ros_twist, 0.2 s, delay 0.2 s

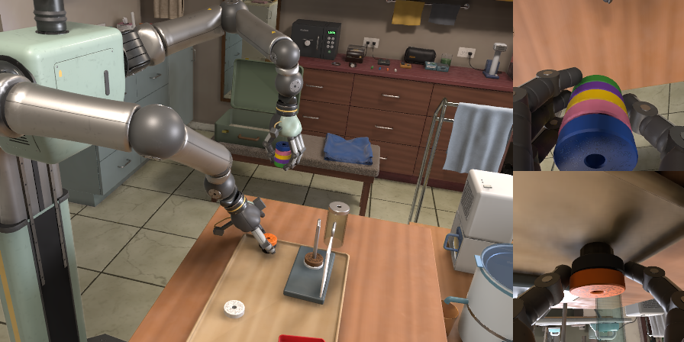R 537 175 34, 48 33 -81, -57 82 -1, 45, tips 0 -33 145, 23 103 128, 0 30 146, -23 103 128. L 508 358 196, 0 0 -100, -99 15 0, 41, tips 0 28 145, 23 -23 146, 0 -30 147, -23 -21 145. Base. Camera 830 -825 760, -29 85 -44, 94 35 6

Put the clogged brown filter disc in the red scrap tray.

right_twist: {linear: {x: 0.046, y: -0.022, z: 0.137}, angular: {x: 0.00, y: 0.00, z: -0.12}}
right_gripper: {position: 0.064}
right_thumb: {thumb_x: 0.000, thumb_y: 0.005, thumb_z: 0.000}
right_index: {index_x: 0.000, index_y: 0.000, index_z: 0.000}
right_middle: {middle_x: 0.000, middle_y: 0.000, middle_z: 0.000}
right_ring: {ring_x: 0.000, ring_y: 0.000, ring_z: 0.006}
left_twist: {linear: {x: 0.000, y: 0.000, z: 0.000}, angular: {x: 0.00, y: 0.00, z: 0.00}}
left_gripper: {position: 0.026}
left_thumb: {thumb_x: 0.000, thumb_y: 0.000, thumb_z: 0.000}
left_index: {index_x: 0.000, index_y: 0.000, index_z: 0.000}
left_middle: {middle_x: 0.000, middle_y: 0.000, middle_z: 0.000}
left_ring: {ring_x: 0.000, ring_y: 0.000, ring_z: 0.000}
cmd_vel: {linear: {x: 0.000, y: 0.000}, angular: {z: 0.00}}
